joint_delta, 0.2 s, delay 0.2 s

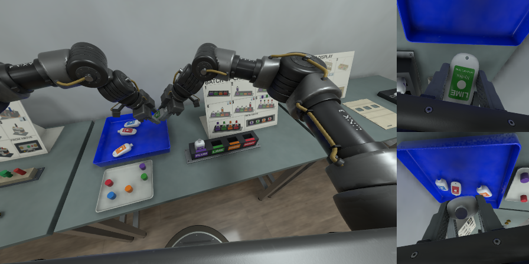R joints 97 7 -89 82 -53 6 63, 582 117 181, 14 62 -77, -93 -18 -32, 43. L joints 103 35 -94 108 -66 -3 81, 583 147 164, 34 -32 -88, 94 17 30, 43. Torso joints 703. Base. Camera 129 -5 548, 67 -5 -74, -7 -100 0

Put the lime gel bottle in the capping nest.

R499500501502499496505490 L500499500500499499504519 B500500500
